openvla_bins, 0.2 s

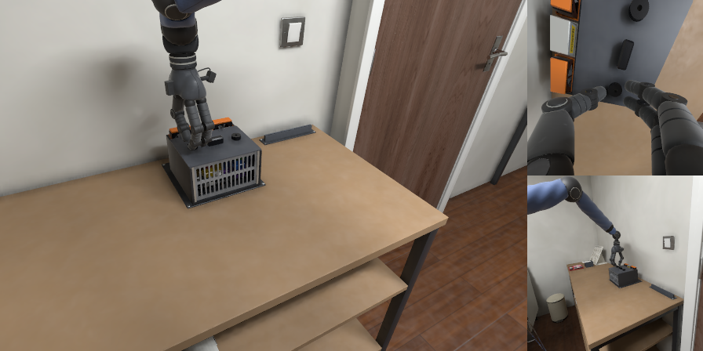R -183 -96 895, 0 85 52, 66 39 -64, 30, tips 0 -27 176, 15 26 178, -15 25 178. Base. Camera 1388, 4 -83 -56

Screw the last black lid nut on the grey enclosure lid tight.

128 128 128 132 68 87 49 128 128 128 128 128 128 128 128 128 128 128 128
